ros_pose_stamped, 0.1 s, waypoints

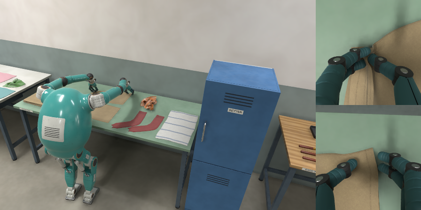R 801 -279 820, 51 -15 -85, -11 -99 11, 36, tips 0 -28 145, 12 24 146, -12 25 146. L 739 118 819, 38 4 -93, -10 -99 -8, 0, tips 0 7 144, 12 -4 147, -12 -11 142. Base. Camera -1410 -966 2030, 85 14 -51, 19 -98 5
right_pose: {position: {x: 0.8008, y: -0.2793, z: 0.8201}, orientation: {x: 0.961, y: -0.040, z: 0.266, w: 0.069}}
right_gripper: {position: 0.0357}
right_thumb: {thumb_x: 0.0000, thumb_y: -0.0284, thumb_z: 0.1452}
right_index: {index_x: 0.0115, index_y: 0.0240, index_z: 0.1464}
right_middle: {middle_x: -0.0115, middle_y: 0.0248, middle_z: 0.1464}
left_pose: {position: {x: 0.7386, y: 0.1175, z: 0.8192}, orientation: {x: -0.980, y: 0.054, z: -0.191, w: 0.030}}
left_gripper: {position: 0.0000}
left_thumb: {thumb_x: 0.0000, thumb_y: 0.0065, thumb_z: 0.1441}
left_index: {index_x: 0.0115, index_y: -0.0041, index_z: 0.1471}
left_middle: {middle_x: -0.0115, middle_y: -0.0109, middle_z: 0.1424}
base: {forward: 0.0000, left: 0.0000, turn_left: 0.000}

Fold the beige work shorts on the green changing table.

right_pose: {position: {x: 0.8013, y: -0.2803, z: 0.8165}, orientation: {x: 0.959, y: -0.031, z: 0.263, w: 0.098}}
right_gripper: {position: 0.0213}
right_thumb: {thumb_x: 0.0000, thumb_y: -0.0213, thumb_z: 0.1451}
right_index: {index_x: 0.0115, index_y: 0.0147, index_z: 0.1464}
right_middle: {middle_x: -0.0115, middle_y: 0.0176, middle_z: 0.1463}
left_pose: {position: {x: 0.7393, y: 0.1170, z: 0.8162}, orientation: {x: -0.980, y: 0.054, z: -0.190, w: 0.030}}
left_thumb: {thumb_x: 0.0000, thumb_y: -0.0192, thumb_z: 0.1268}
left_index: {index_x: 0.0115, index_y: 0.0215, index_z: 0.1323}
left_middle: {middle_x: -0.0115, middle_y: -0.0009, middle_z: 0.1378}
base: {forward: 0.0006, left: -0.0006, turn_left: 0.000}
